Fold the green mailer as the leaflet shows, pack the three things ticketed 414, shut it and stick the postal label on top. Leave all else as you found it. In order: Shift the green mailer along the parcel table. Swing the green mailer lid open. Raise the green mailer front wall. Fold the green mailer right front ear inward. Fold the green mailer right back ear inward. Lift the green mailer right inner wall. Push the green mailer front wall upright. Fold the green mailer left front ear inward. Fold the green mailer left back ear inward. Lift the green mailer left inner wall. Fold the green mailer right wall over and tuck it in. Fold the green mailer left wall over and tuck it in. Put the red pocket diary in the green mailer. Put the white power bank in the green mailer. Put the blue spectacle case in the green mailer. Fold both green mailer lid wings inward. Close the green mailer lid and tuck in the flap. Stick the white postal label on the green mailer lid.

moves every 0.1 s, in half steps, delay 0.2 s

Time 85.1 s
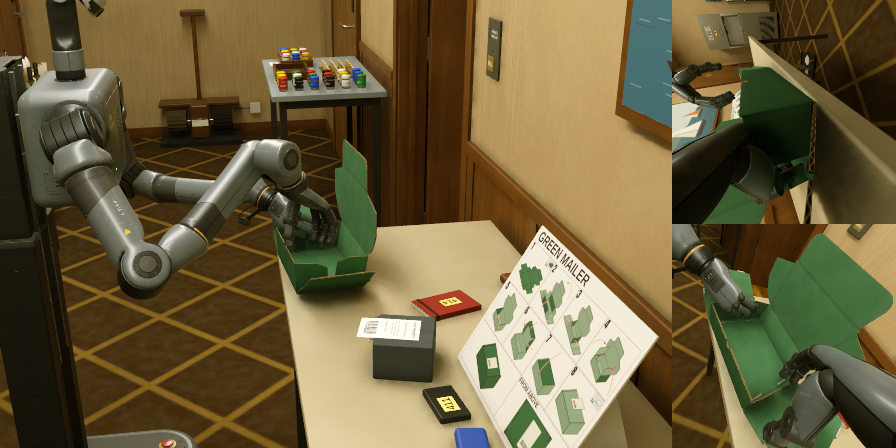C521 R482672662492599492570511571063t517508623i527587625m506589624r484589621e410661598 L485696728583551521475501597000t516461623i524449624m506447624r487446621e358670772

R520496441517474480500i500497499r500496500
R522500442518476479500i500497499m500495500
R526506443520476479500i500498500
R530514443521476482500t500499500
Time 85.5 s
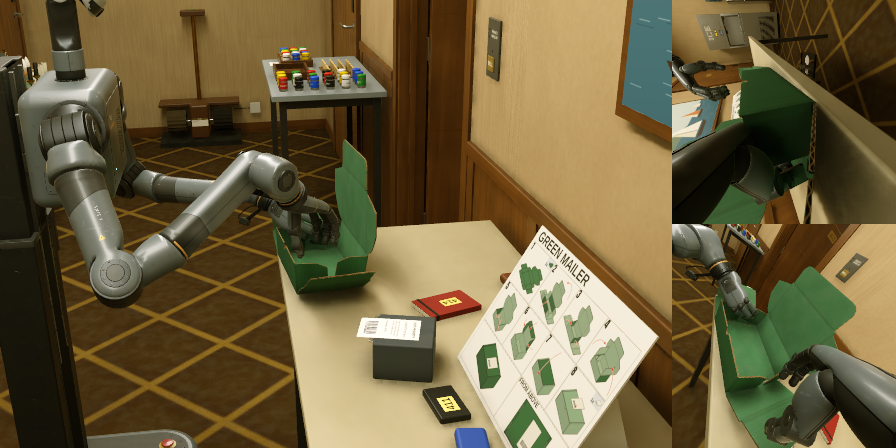C521 R485669649509599505555490583056t517512623i527585625m506585624r484585621e400660589 L485696728583551521475501597000t516461623i524449624m506447624r487446621e358670772

R531522445524476485500
R535534446527478488500e499508510
R539542446529478491500
R541546448529478491500
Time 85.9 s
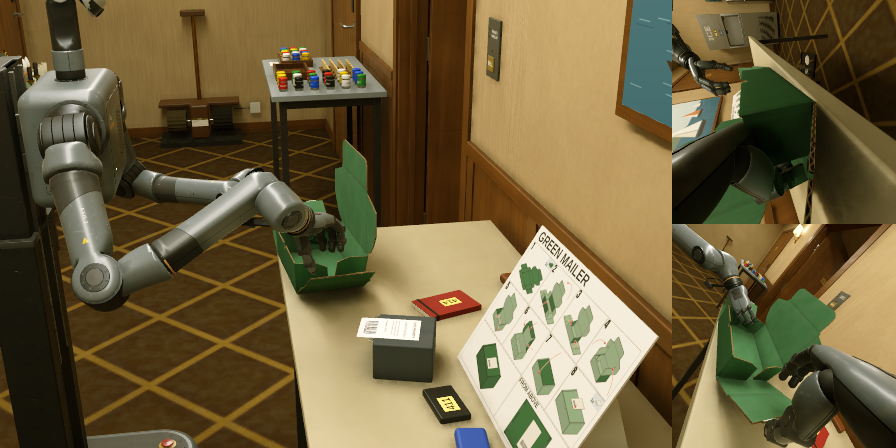C521 R491672637520595525537469587056t517511623i527583625m506583624r484583621e393661586 L485696728583551521475501597000t516461623i524449624m506447624r487446621e358670772

R542546451529480489500
R537546458527482490500
R528544467520484492500
R519542481510492495500
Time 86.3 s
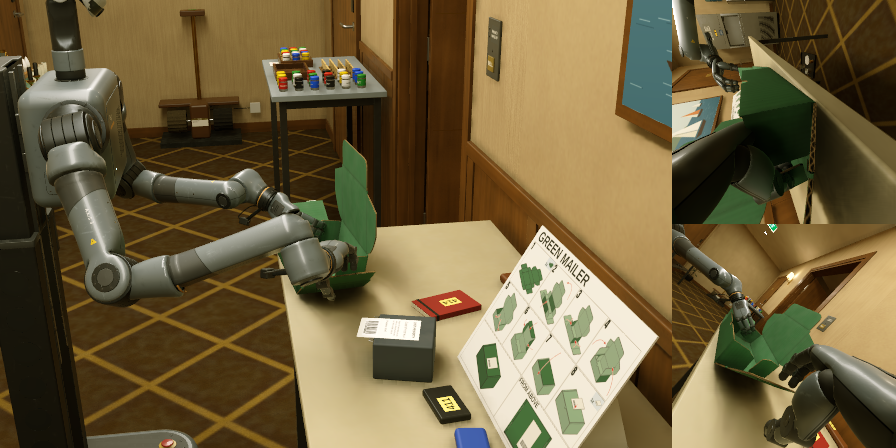C521 R499681626522585548521448583056t517511623i527583625m506583624r484583621e399661589 L485696728583551521475501597000t516461623i524449624m506447624r487446621e358670772

R510540495
R504536506499500502500
R502530520502498501500
R496520543504498499500
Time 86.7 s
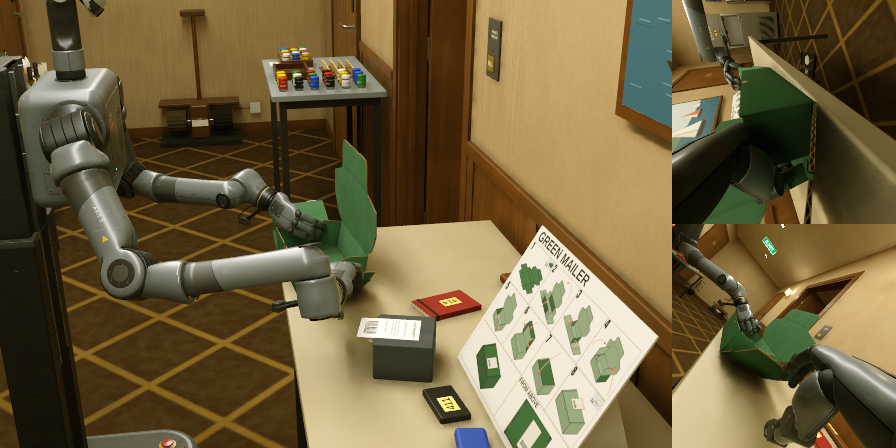C521 R501689623522580556514441579056t517511623i527583625m506583624r484583621e405660592 L485696728583551521475501597000t516461623i524449624m506447624r487446621e358670772

R493504559507496498500
R492480563509496499500
R493464559511496499500
R492458556511498499500
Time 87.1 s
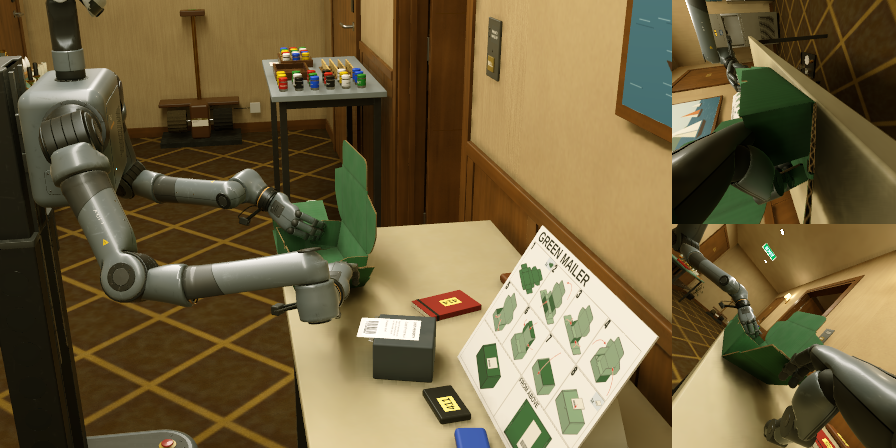C521 R499690632521577560512437577056t517511623i527583625m506583624r484583621e404662596 L485696728583551521475501597000t516461623i524449624m506447624r487446621e358670772

R493460559511496498500
R493470563509494499500
R493482565506492500500
R491488569504492499500
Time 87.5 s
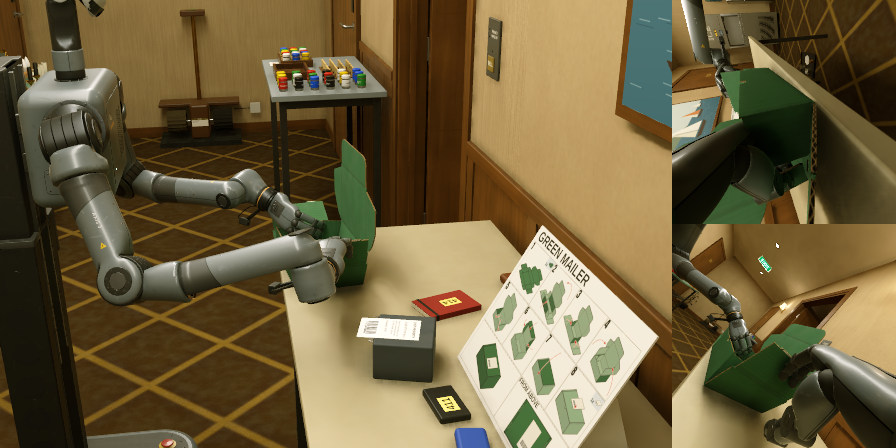C521 R497681645521572566509431572056t517511623i527583625m506583624r484583621e401666599 L485696728584551521475501597000t516461623i524448624m506447624r487447621e358670772

R493494571503490499500 L506532506503500497500
R495502570499484502500 L504538506501500504500
R500512563493478502500 L503542505499500510500
R502520556485476501500 L504544506497500514500e508500501
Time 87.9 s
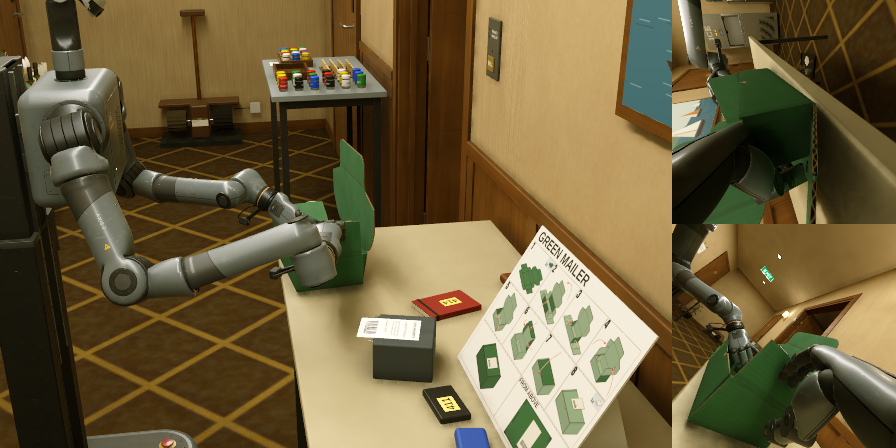C521 R494678659516570569503429571055t517511623i527582625m506583624r484583621e401668603 L485696728583553520476501597000t516461623i524448624m506447624r487447620e359670773

R504524546478474501500 L504544508498500512500
R507524534473474499500 L506540508500500506500
R509520524475480500500i500502500
R508512513485490499500 L507536511
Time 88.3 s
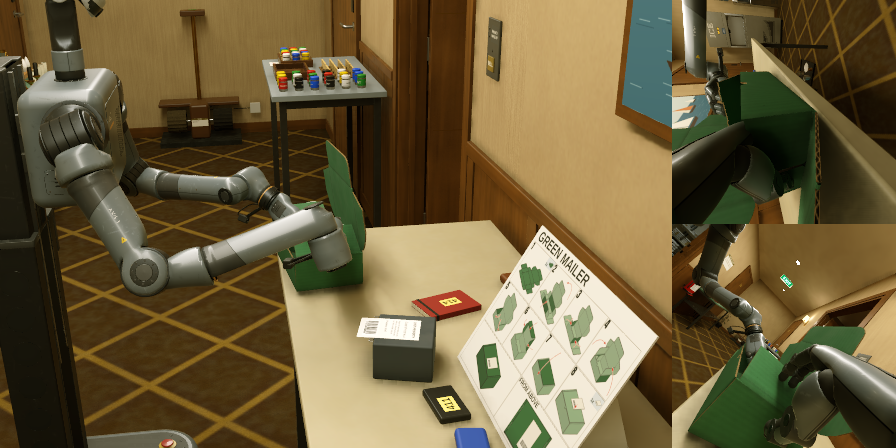C521 R492681669504578563490438578055t517511623i527582625m506583624r484583621e410665606 L484698727577560519476501597000t515461623i524448624m506447623r487447620e361669774

Ri500502500
hold
hold
R511516512489496490500
R514524520477492480500
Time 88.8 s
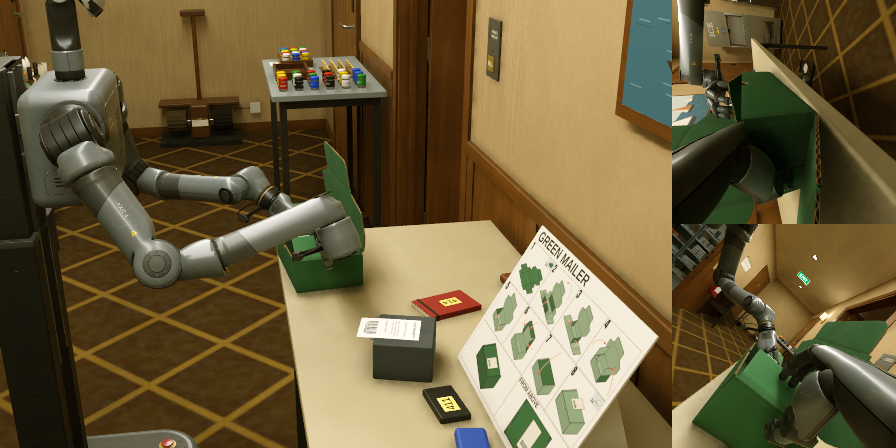C521 R493683671500583556483445582056t517511623i527583625m506583624r484583621e415661607 L484699727577561519476501597000t515461623i524448624m506447623r487447620e361669774

R514524520473494474500
R512522515471500473500
R509520510473504474500i500499500
R506520506475508473500
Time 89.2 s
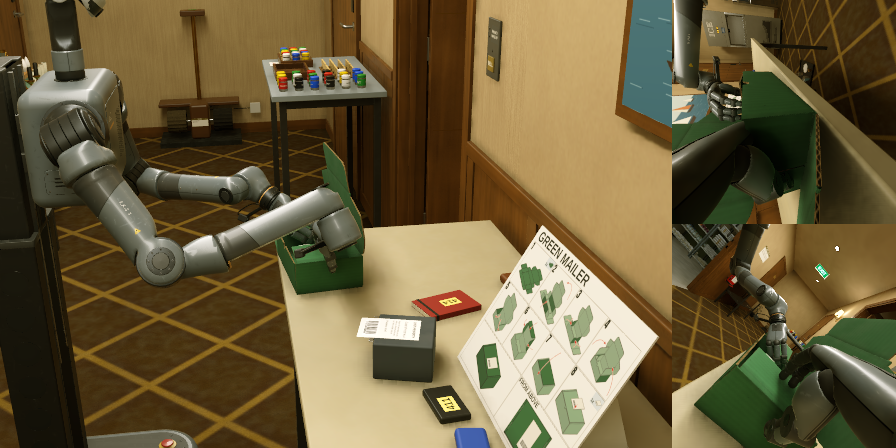C521 R494686673509589545474459587056t517511623i527584625m506583624r484583621e416661607 L484699727577561519476501597000t515461623i524448624m506447623r487446621e361669774

R507520504479510470500i500498500
R506522500484508467500
R507528498486508466500i500497500
R506534496489508465500t500503500i500499500m500497500r500497500
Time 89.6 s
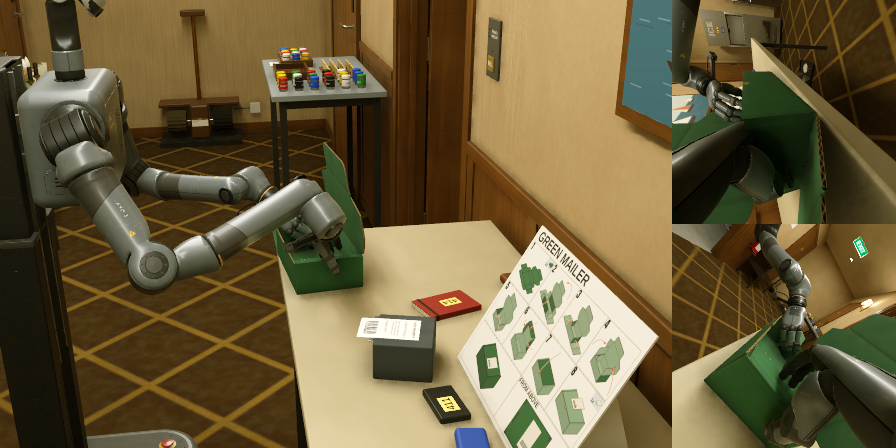C521 R495689673530591527472481594056t517511623i527585625m506583624r484583621e412663604 L484699727577561519475501597000t515461623i524448624m506447623r487446621e361669774

R506538496491506465500t500508500m500492500r501492500
R503538497490504467500t500501500i500499500m500499500r500495500
R504530499493502477500t501505500i500495500m500501500
R504518499499502489500
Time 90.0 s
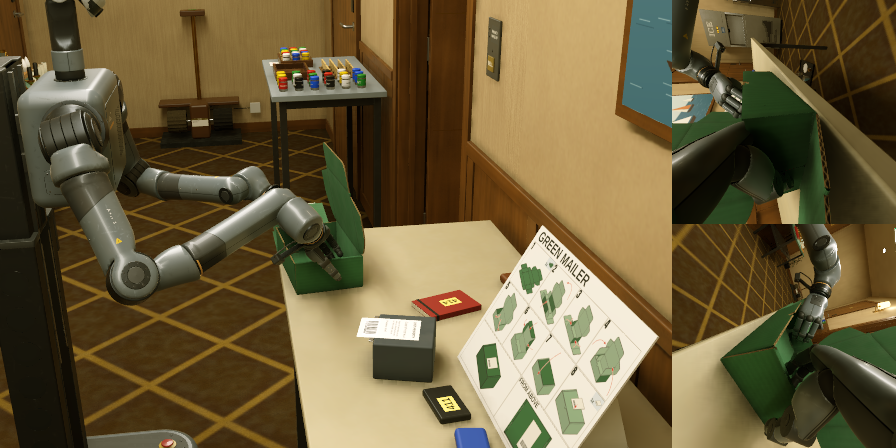C521 R496694672554582518474495597052t517514623i527585624m506580625r484580621e402667601 L484699727577561519475501597000t515461623i524448624m506447623r487446621e361669774

R507514498501502496500t500505500i499493500m500499500r500498500
R507512498499500496500t500504500m500497500r500497500
R506510500t500505499i499494500m500496500r500496500
R506510500501500498500t500506499i499493500m500496500r500496500
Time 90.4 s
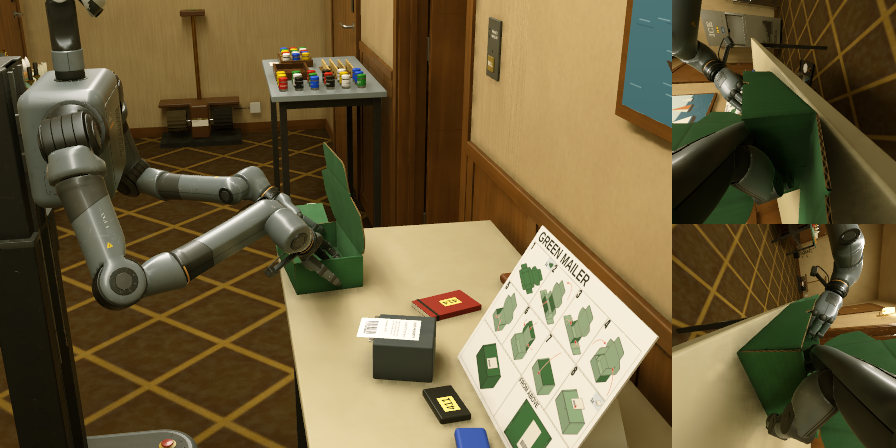C521 R496697671564575516476500597046t517518623i527581624m506580625r485577621e397668601 L484699727577561519475501597000t515461623i524448624m506447623r487446621e361669774

R506510500501500496500t500507499i499493500m500496500r500497500
R506508500501500496500t500507499i499493499m500496499r500497500
Rt500507499i499492499m500496499r500497500
Rt501507499i499491499m500496500r500497500
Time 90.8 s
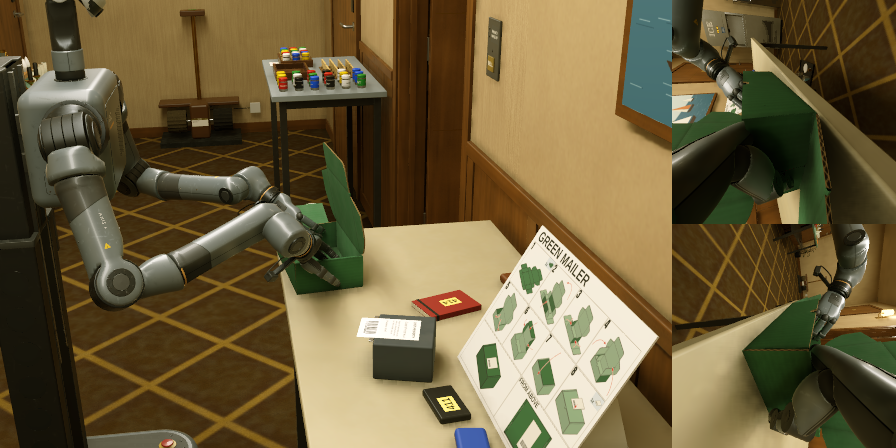C521 R496698671566573517475500597034t517525623i526576625m506575624r485572621e395669600 L484699727577561519475501597000t515461623i524448624m506447623r487446621e361669774

R506506500498500499500t501506499i499490499m500496500r500497500
Rt501506498i499489498m500496499r500497500
Rt500507498i499488498m500496499r500497500
Rt500508498i499488498m500496499
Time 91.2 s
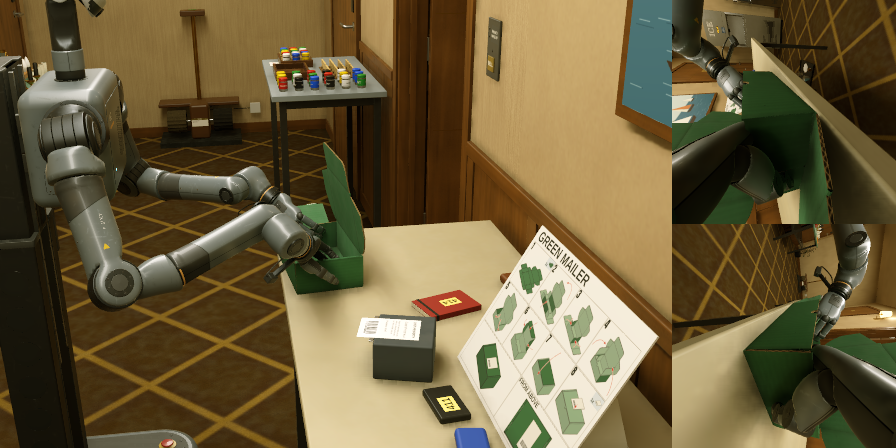C521 R496698671567572517475500597023t518532622i526574625m506570624r485569621e395669600 L484699727577561519476501597000t515461623i524448624m506447623r487446621e361669774

Rt501509498i499488498r500498500
Rt501511497i499487497m500496499
Rt501512496i499486497m500495499r500498500
Rt501513496i499485497
Rt501514496m500494499
R506504502t502515495i499484497
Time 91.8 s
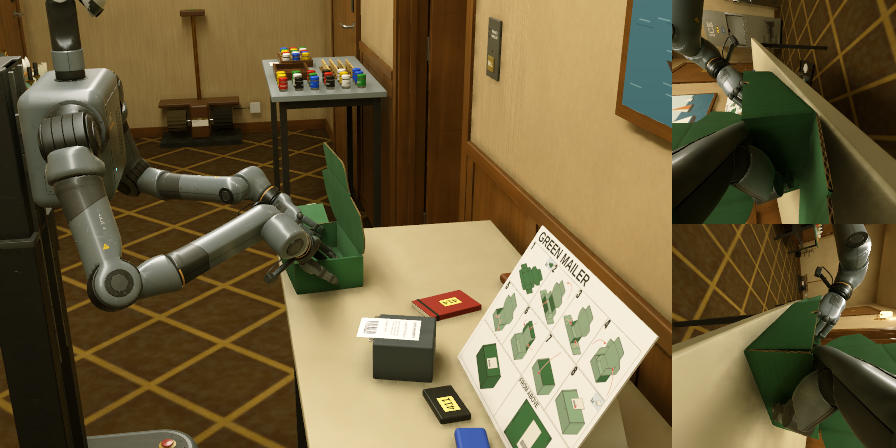C521 R496698671567572517475500597020t517534622i526572625m506568624r486564621e394669600 L484699727577561519476501597000t515461623i524448624m506447623r487446621e361669774

Rt502516494i499484496
hold
Rt502518493i499483495m500494498
R506504502
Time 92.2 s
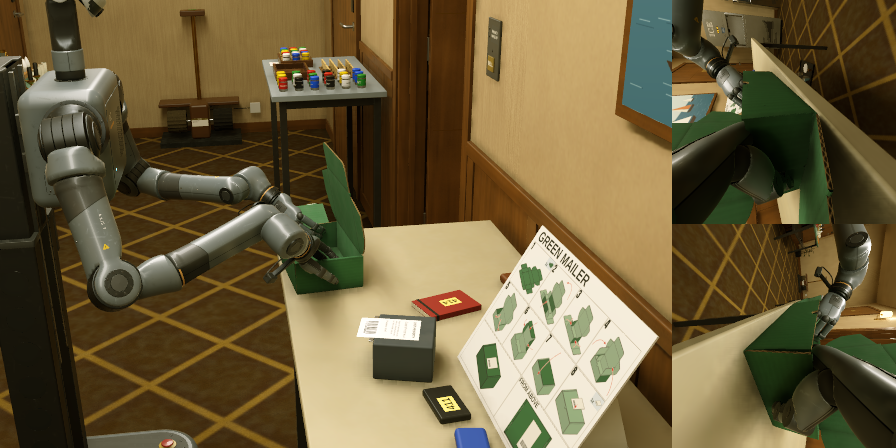C521 R496698671567572517475500597019t517534622i526571625m506568624r486564621e394669600 L484699727577561519476501597000t515461623i524448624m506447623r487446621e361669774

Rt502520492i499483495
Rt503522491i498481495m500492498r500499500
Rt503523491i498481495m500492498r500498500
Rt503524490m500492497
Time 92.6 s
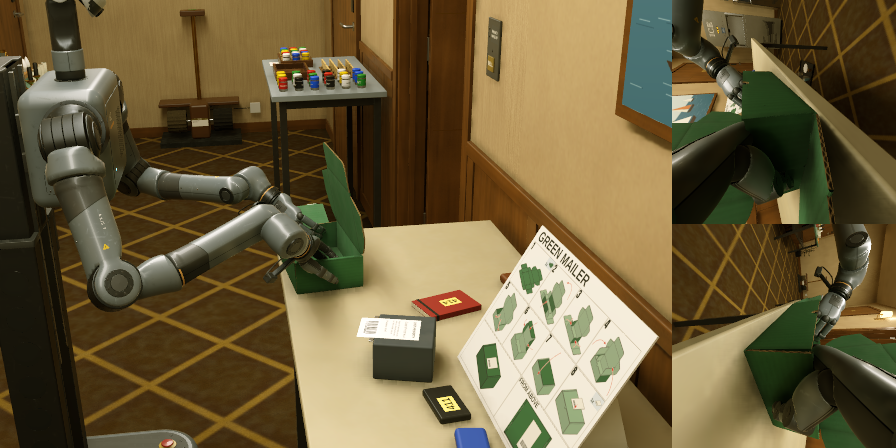C521 R496698671567572517476500597017t517534622i526570624m506567624r486564621e394669600 L484699727577561519476501597000t515461623i524448624m506447623r487446621e361669774

Rt502518493i499487496m500495498
Rt501505498i500498499m500499500r500501500
Rt500498501i500504501m500502501
Rt500497500i500505500m500503500r500503500
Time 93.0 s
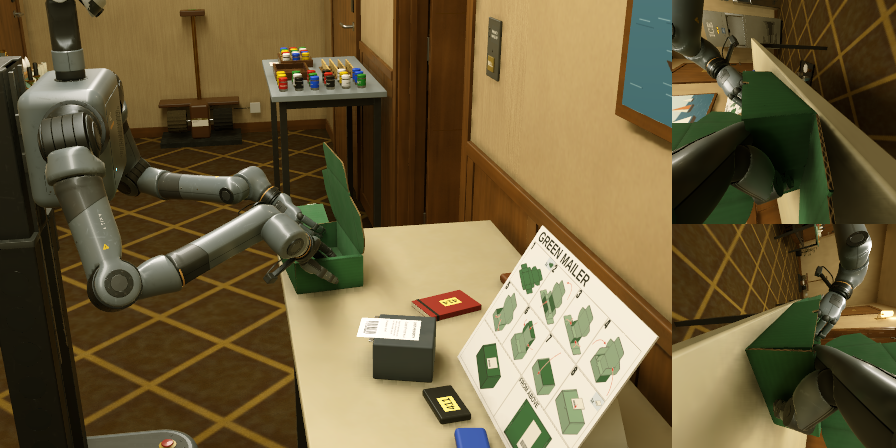C521 R496698671567572516476501597011t517536621i525565624m506564623r486562621e394669600 L484699727577561519476501597000t515461623i524448624m506447623r487446621e361669774

Rt500497500i500505500m500504500r500503500
Rt500497500i500504500m500504500r500503500
Rt501496500i500504500m500504500r500504500
Ri500501500
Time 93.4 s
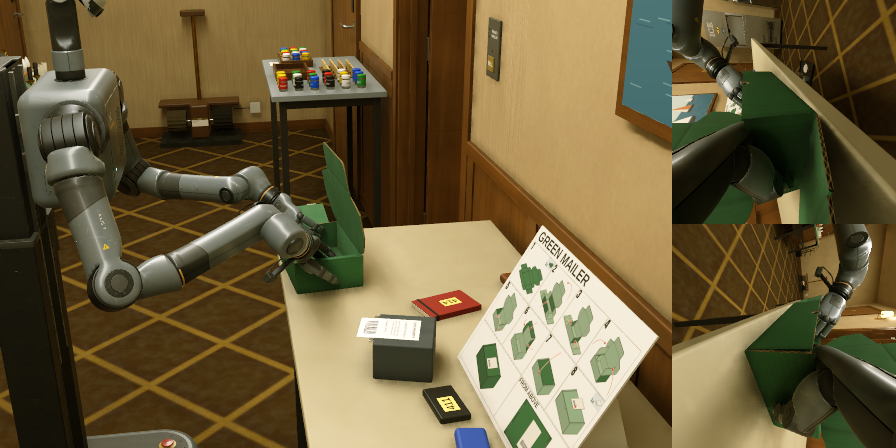C521 R496698671567572517475501597020t517532622i526570624m506567624r486566621e394669600 L484699727577561519476501597000t515461623i524448624m506447623r487446621e362669774

Rt500494501m500502501r499506500
Rt499494502m500502501
Rt499499502i500499501m500499501r500496500
Rt500503501i500497501m500495500
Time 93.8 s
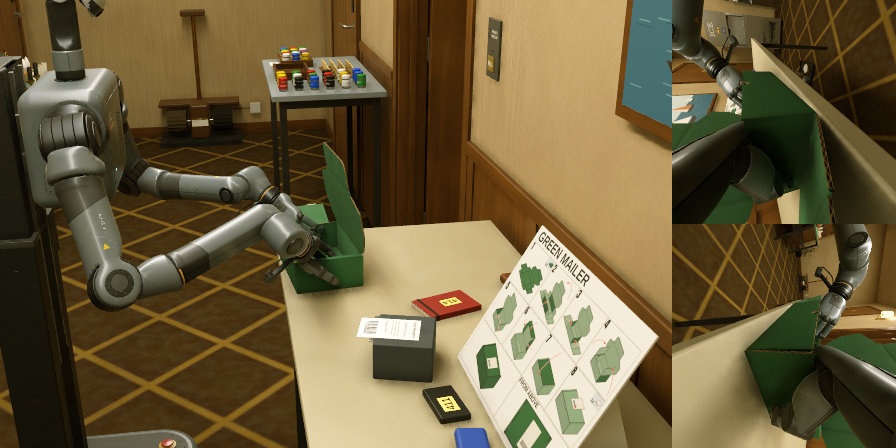C521 R496698671567572517475500597028t517527622i526572624m506571624r485571621e395669600 L484699727577561519476501597000t515461623i524448624m506447623r487446621e361669774

Rt500505500i500496500
Rt500505500i499494500m500495500r501494500
Rt500505500i499494500m500495500r501494500
Rt500504500i499494500m500495500r501494500
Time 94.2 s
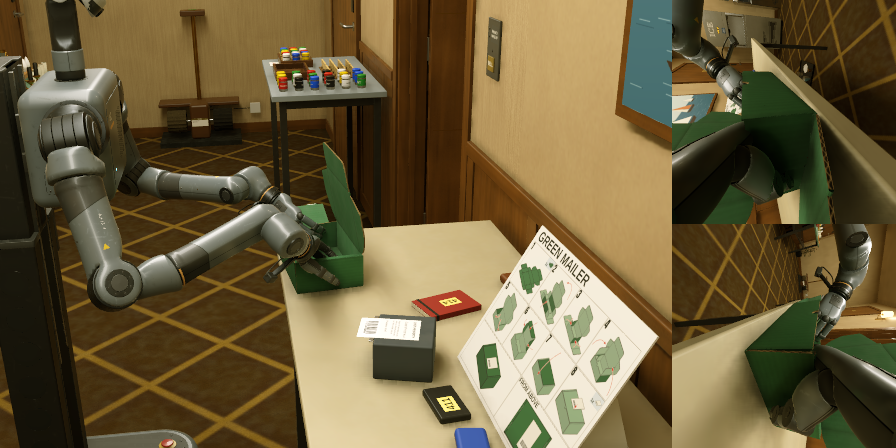C521 R496698671567572517475501597023t517529624i526569625m506567625r486566621e395669600 L484699727577561519476501597000t515461623i524448624m506447623r487446621e361669774

Rt500505500i499494500m500495500r501494499
Rt500501499i500497499m500499499r500497499
Rt501513496i499492497m500497498
Rt503525490i499486495m500494497r500496499
Rt504532485i498481492m500491496r500495498
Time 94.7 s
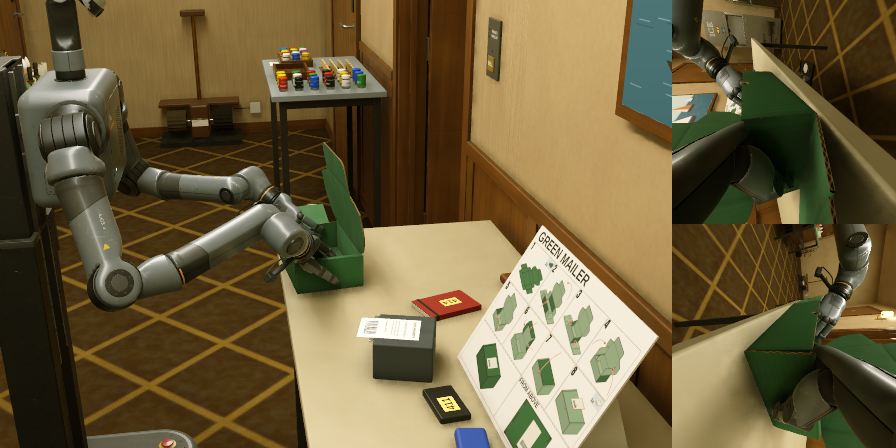C521 R496698671567572517475500597015t517532624i525564626m506562625r486559621e395669600 L484699727577561519476501597000t515461623i524448624m506447623r487446621e361669774

hold
Ri499483493m500492497r500495498
Ri499487495
Ri499489496m500495498
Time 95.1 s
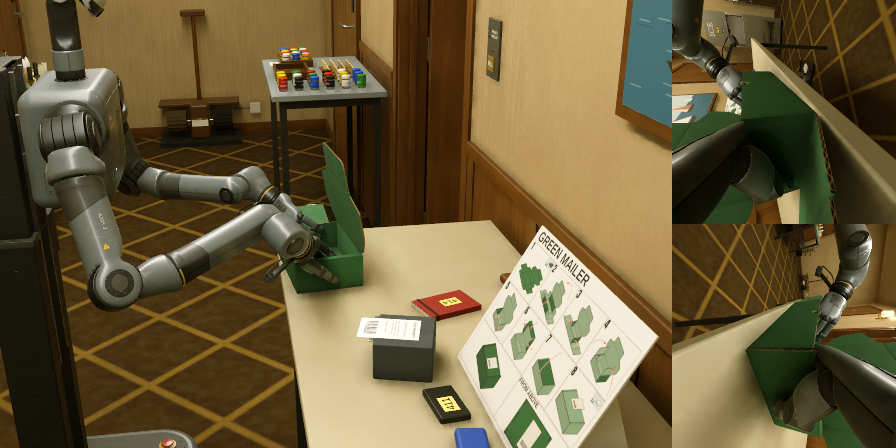C521 R496698671567572516476501597006t516537622i525559623m506559623r486558620e395669600 L484699727577561519476501597000t515461623i524448624m506447623r487446621e361669774

hold
Rt505528487
L505532510t504476490i499515494m500505498r500503499
L504526512t501492497i500505498m500502499r500501500
R503504503 L504518512t500501500i500499500m500499500r500499500
R506510502503498499500 L504510512503500499500t500501500m500499500r500499500
R505518497503498497500r500495498 L502500511503500499500t500501500i500498500m500498500r500498500
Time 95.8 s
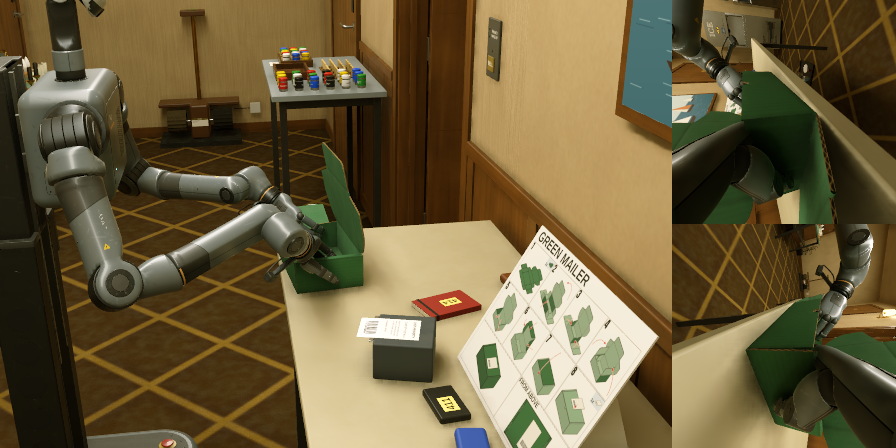C521 R496698671567573515476501597004t516537622i524557623m506558623r486558620e395669601 L484699727577562519476501597000t515461623i524448625m506447623r487446621e362669774

R504522493502498494500 L496486507499500504500t500502500m500498500r500498500
R505530491502498494500 L488474504497500509500t500505500i501493499m500495500r500495500
R508536490502500494500 L481464500495500515500t501511500i501486499m500490500r499493499
R508540490503500492500t505527487i499486494r500497499 L476460496493500521500t502511501i502482499m500487500r499487499
